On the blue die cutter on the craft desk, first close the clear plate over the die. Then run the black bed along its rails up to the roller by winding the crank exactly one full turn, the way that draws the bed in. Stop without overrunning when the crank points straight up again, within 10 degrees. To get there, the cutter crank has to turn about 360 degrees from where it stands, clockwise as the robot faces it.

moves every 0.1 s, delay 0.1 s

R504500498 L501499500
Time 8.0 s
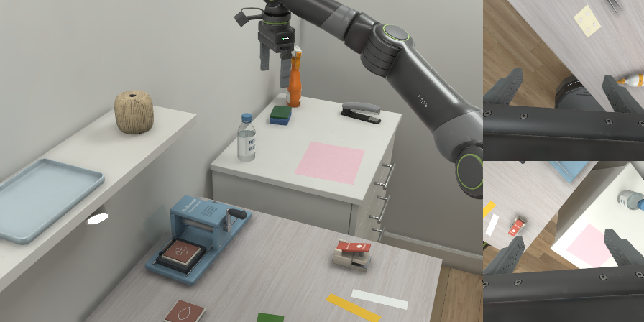C530 R518631576500600500464500593110e577600539 L523708303500600500464500593110e589680319

hold
R503501498500501500500
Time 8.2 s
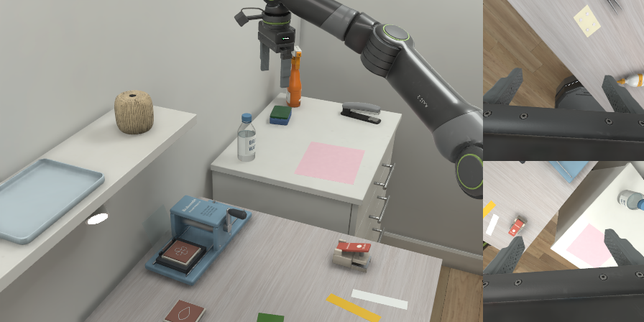C530 R518631576500600500464500593110e577600539 L523708304500600500464500593110e589680319

R502504498501503500500 L502500499
R501507499502506499500
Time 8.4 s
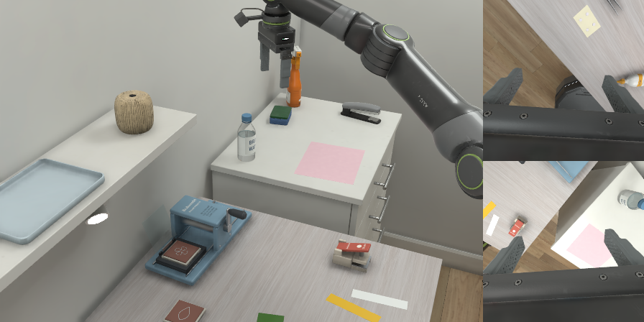C530 R518632576501600500466500594110e577600539 L523708303500600500464500593110e589680319

R500510499503508499500
R499513498503510499500
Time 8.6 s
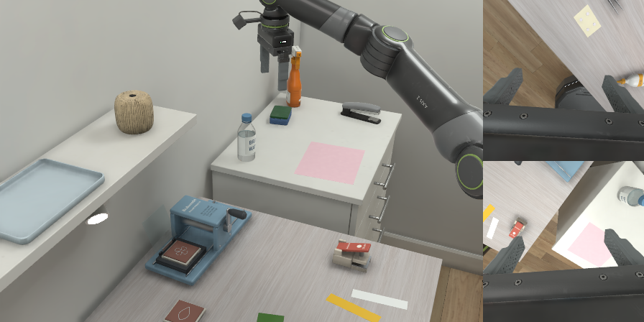C530 R517634576502600502472498596110e577601539 L523709303500600500464500593110e589680319

R498516498503511499500
R497518499504513499500e497516503
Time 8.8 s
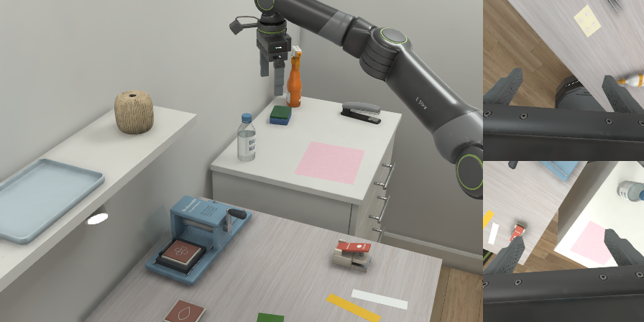C530 R516636576503600504478497597110e577602539 L523709303500600500464500593110e589680319

R495520498505515500500
R494522497506517500500
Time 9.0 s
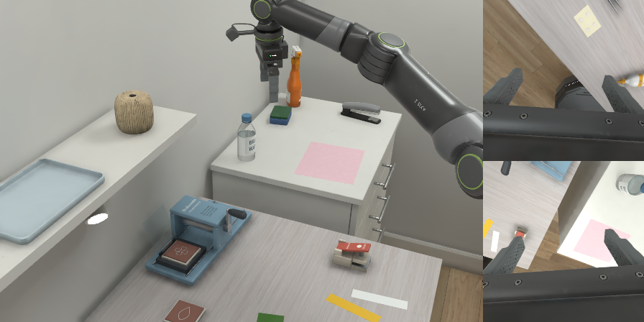C530 R514642576504600508491493599110e576606540 L523708303500600500464500593110e589680319

R494524496507518500500
R492525495507519502500
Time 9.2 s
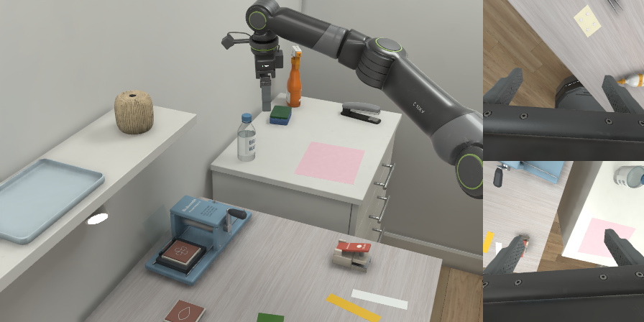C530 R512647576506599512505487599110e575609541 L523709303500600500464500593110e589680319

R491527494507520503500
R490527493508521505500
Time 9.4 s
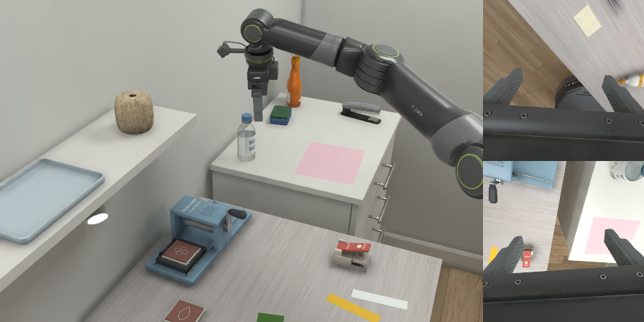C530 R509653575506598517520482596110e574613541 L523709303500600500464500593110e589680319

R488527491508521507500
R487527489508522508500
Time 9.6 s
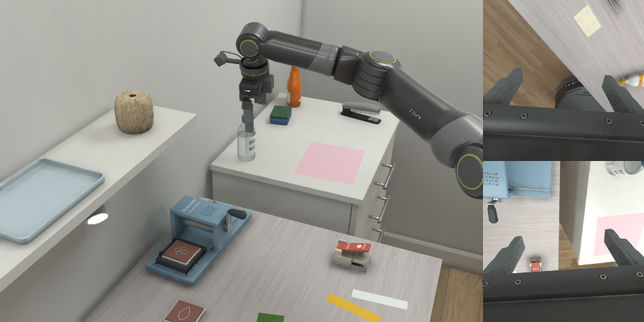C530 R506660573505597522536478591110e574617542 L523709303500600500464500593110e589680319

R485527487507522509500
R483527485506522511500
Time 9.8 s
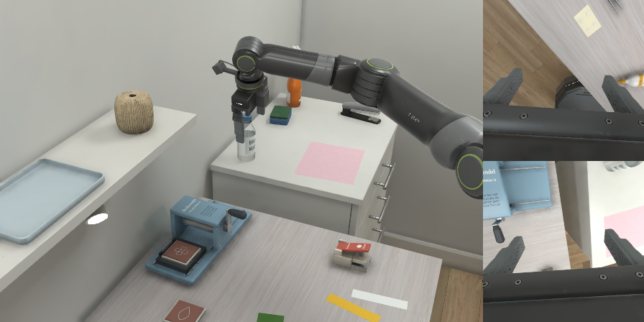C530 R503664571503596526548476584110e573619542 L523708303500600500464500593110e589680319

R483526483506522513500
R483524481505522515500
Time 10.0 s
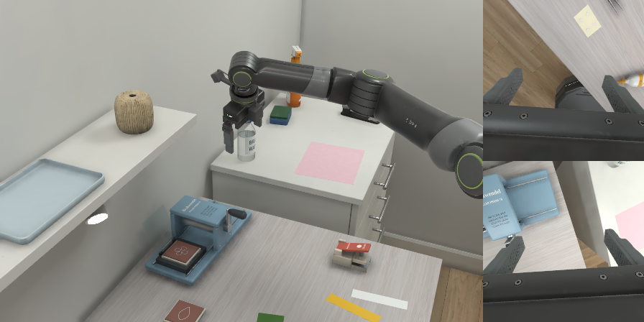C530 R498672567499595532567477570110e572628541 L523709303500600500464500593110e589680319

R483522479504522517500
R482521477503521518500
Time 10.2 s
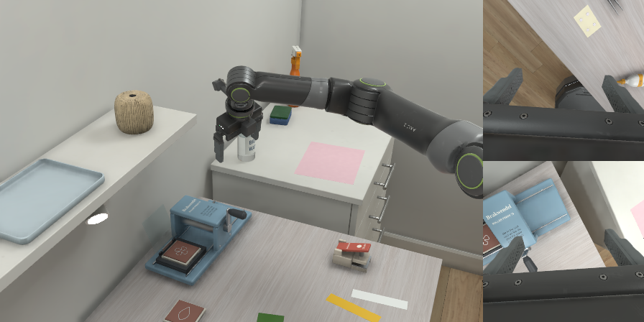C530 R494676564494594535577482561110e571630541 L523709303500600500464500593110e589680319

R481519474501520519500
R481517472499520520500
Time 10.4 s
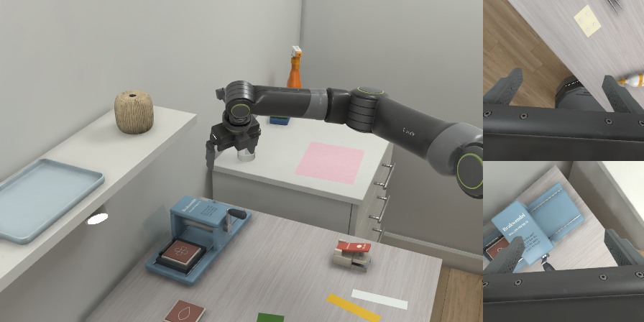C530 R489682557485591539589496544110e570638540 L523709303500600500464500593110e589680319

R482514471497519520500
R483512471496518520500
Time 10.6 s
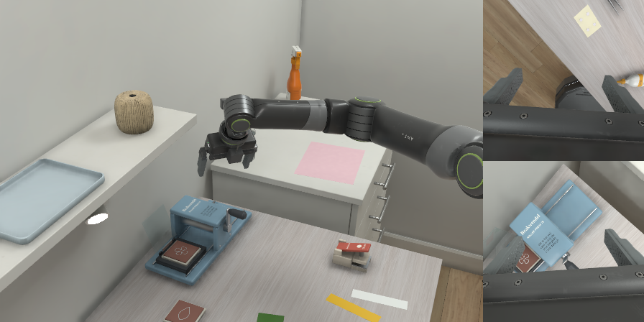C530 R484685551477589540595510531110e570643539 L523709303500600500464500593110e589680319

R485510470494517520500
R486508470493515520500
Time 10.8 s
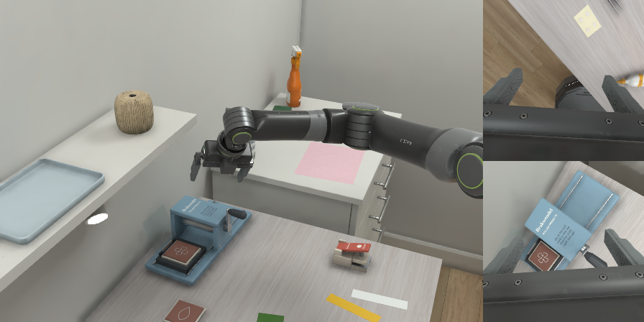C530 R480688544469587540595526518110e569647538 L523709303500600500464500593110e589680319

R487505471492514519500
R488503471491514518500
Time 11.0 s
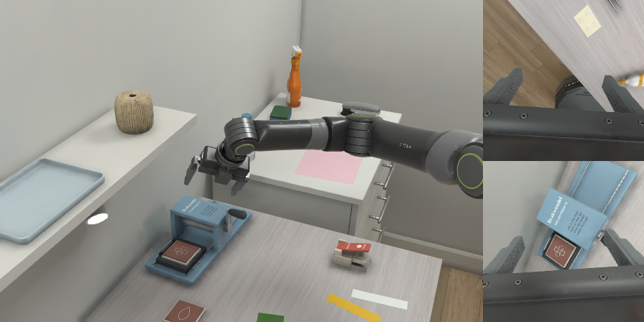C530 R478689540463584539593537509110e569649537 L523709303500600500464500593110e589680319

R489502472491512517500
R491501473491511515500
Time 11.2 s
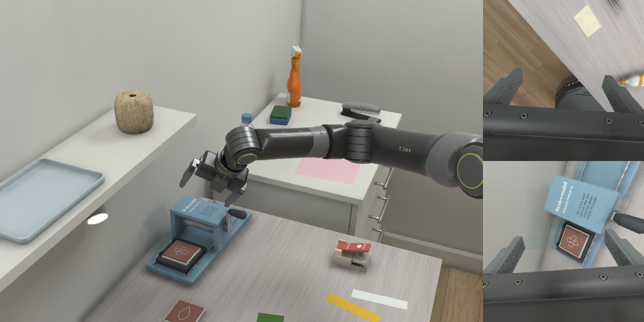C530 R474690532454581537586551494110e569655535 L523709303500600500464500593110e589680319

R493499475490510514500
R494498478491508512500
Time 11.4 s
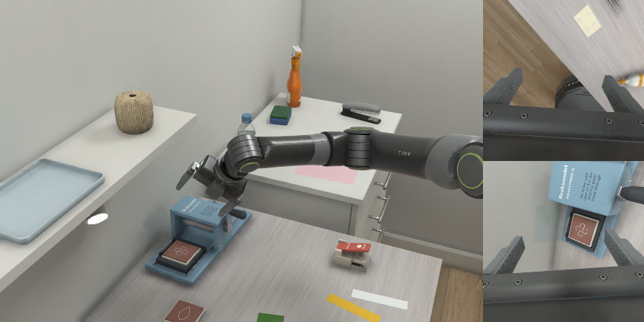C530 R472690526448578535579559483110e569658534 L523709303500600500464500593110e589680320

R496498482492506510500
R496498484493505509500
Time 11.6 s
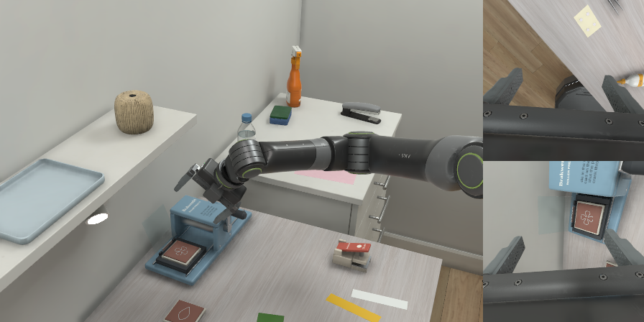C530 R471690523445577533574563478110e569659533 L523709303500600500464500593110e589680320

R498497486494505507500
R499497490496503505500
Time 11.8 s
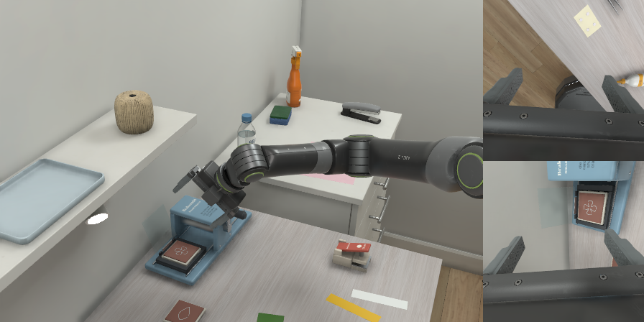C530 R470690519441574532568567470110e568661532 L523709303500600500464500593110e589680320

R500498493497502504500
hold
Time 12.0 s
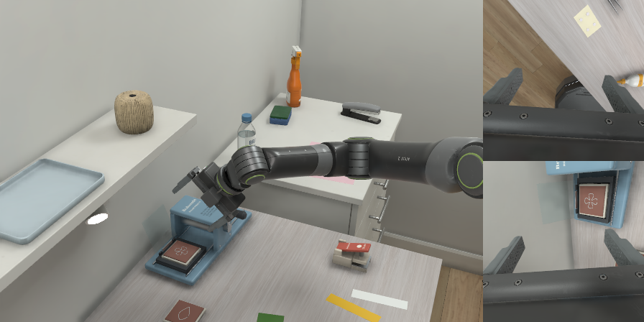C530 R470690518439573531566568467110e569662532 L523709303500600500464500593110e589680320

hold
hold
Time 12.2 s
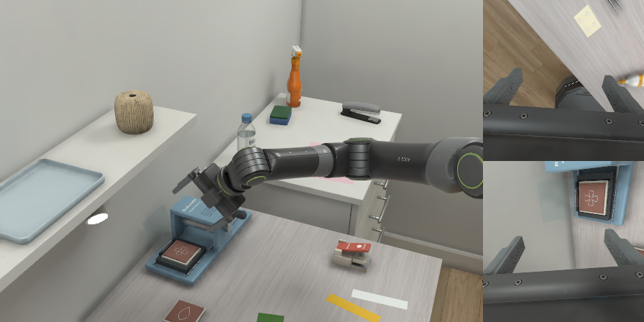C530 R470690518439573531565568467110e569662532 L523709303500600500464500593110e589680320

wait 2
R502497500
R503497500
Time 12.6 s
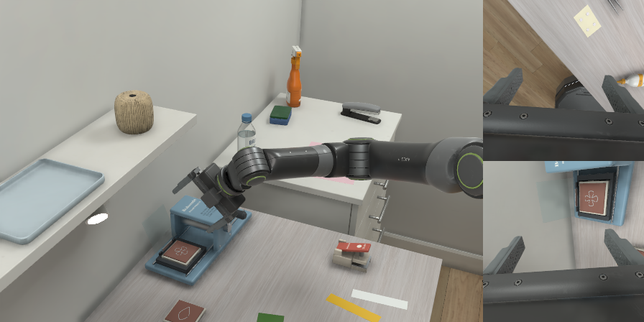C530 R470690518439573531565568467110e569662532 L523709303500600500464500593110e589680320

hold
hold
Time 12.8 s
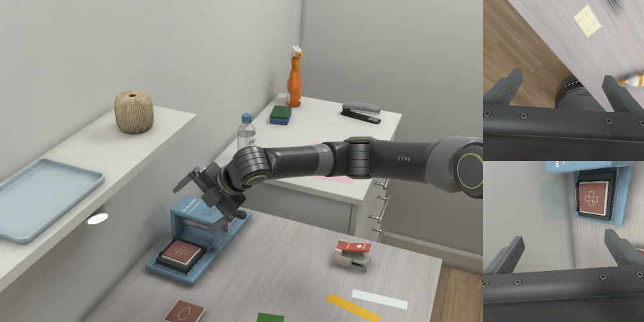C530 R470689518439573531565568467110e569662532 L523709303500600500464500593110e589680320

hold
R494505505500500499460
R486511512499500499460
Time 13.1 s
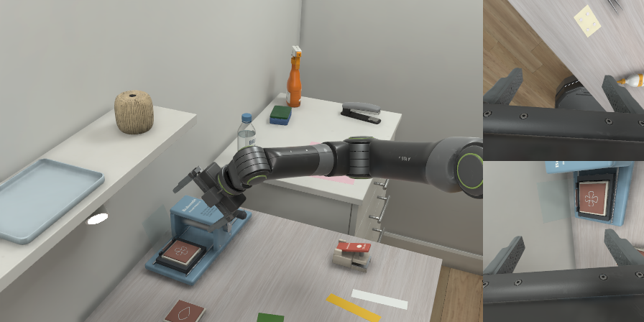C530 R470690518439573531566568467110e568662531 L523709303500600500464500593110e589680320

R478516518499500498460
R474520522499500498460
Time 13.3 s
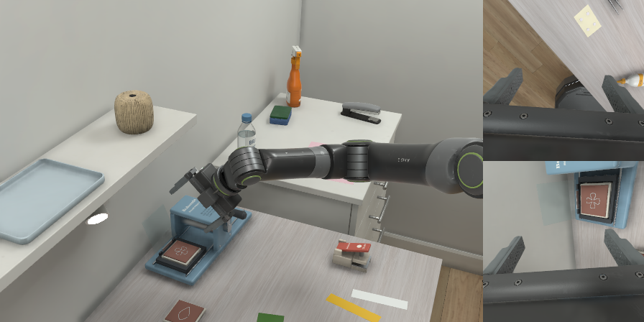C530 R467692520440574530566567467107e567663530 L523709303500600500464500593110e589680320

R472521523499500498460
R472520523499500498464
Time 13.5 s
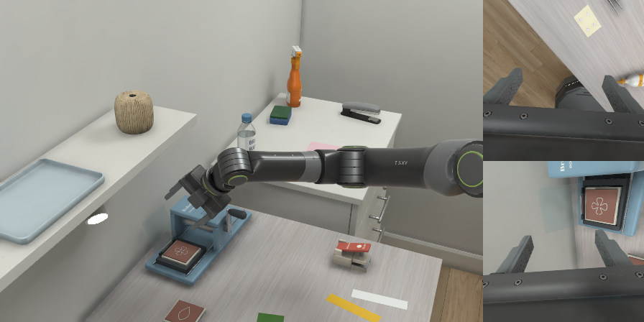C530 R459698527442576529568565466071e561667524 L523709303500600500464500593110e589680320

R473519520499500498500
R475517517
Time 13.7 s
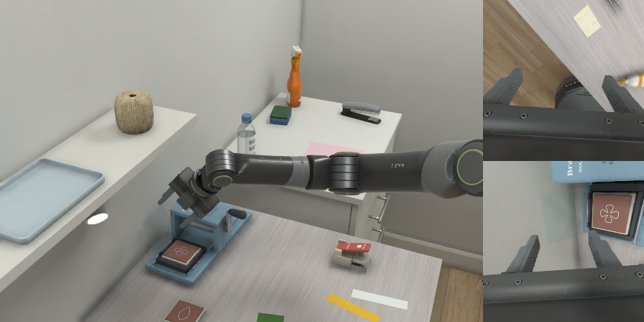C530 R454702531443577529569564465059e558667522 L523709303500600500464500593110e589680320

R480513514500500499500
R485510510500500499500
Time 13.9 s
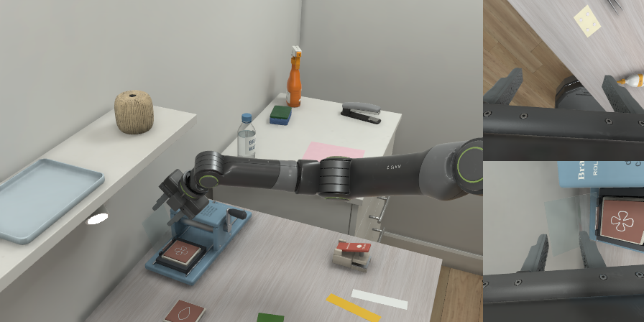C530 R447707535444578528570562465042e550666514 L523709303500600500464500593110e590680320

R492512505
R499513501
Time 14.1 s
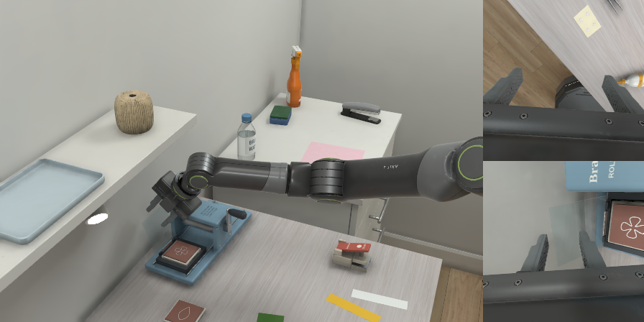C530 R444709537445579528570561465042e548665512 L523709303500600500464500593110e590680320

R507507497
R513499494
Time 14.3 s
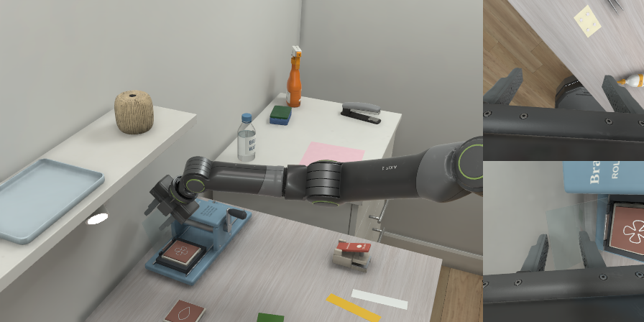C530 R443712537445579528570562465042e547666510 L523709303500600500464500593110e590680319

R519496492
R522496490500500501488
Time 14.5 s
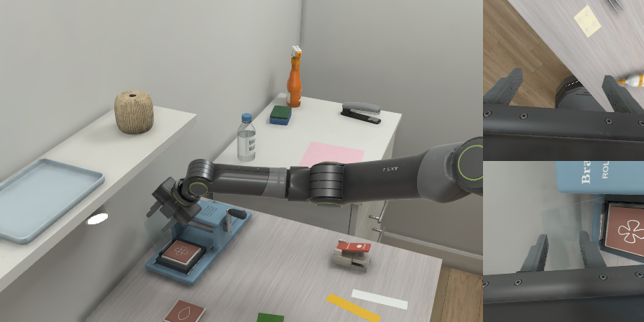C530 R445712536445578528570562465042e549668512 L523709303500600500464500593110e590680319

R523494489502500504500
R523492489502500505500
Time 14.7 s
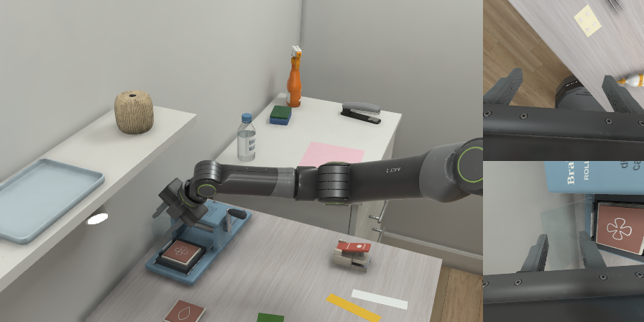C530 R451711533444578528569563465042e558671518 L523709303500600500464500593110e590680320

R526499487502500504500
R528509486502500504500
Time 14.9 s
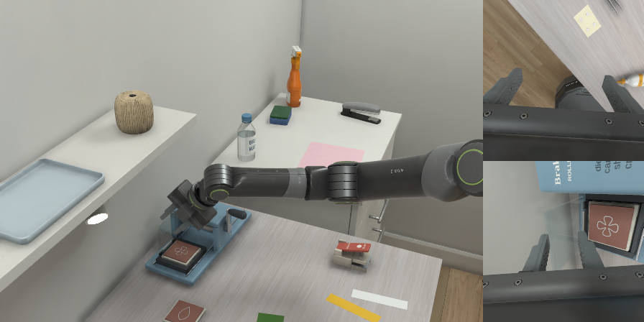C530 R455710532441575530567566466031e561671521 L523709303500600500464500593110e589680320

R526518487502500503500
R521522489501500503500
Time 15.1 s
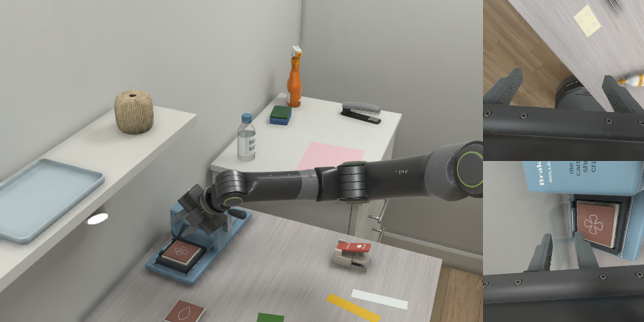C530 R462713528439573531565569468030e570675524 L523709303500600500464500593110e589680320

R516524491501500503500
R513523494501500503500
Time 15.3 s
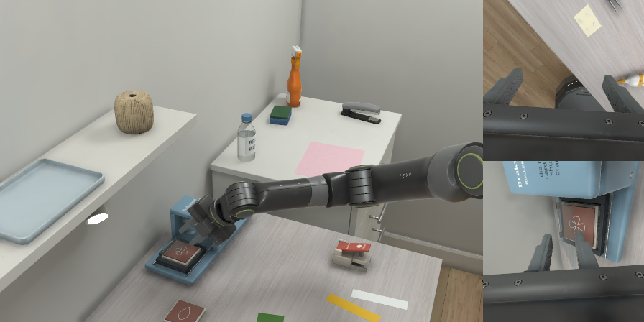C530 R465717526438571532564570468030e572677524 L523708303500600500464500593110e589680319

R511518495501500503500
R509510496501500502500
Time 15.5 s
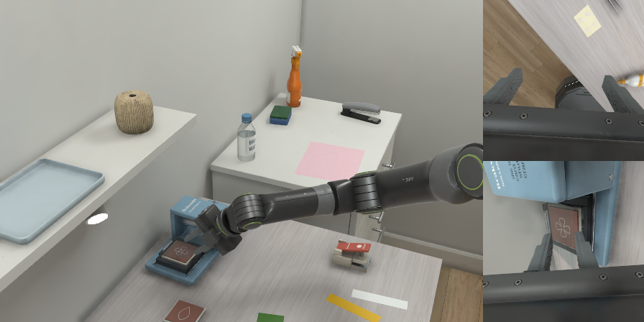C530 R468724525436569532562572469030e577682523 L523709303500600500464500593110e589680320

R505503497
R502500499
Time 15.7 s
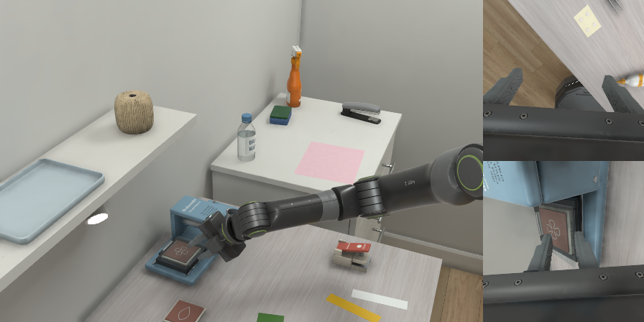C530 R470726524435568533561573469030e578683522 L523708303500600500464500593110e589680320

hold
R501499500
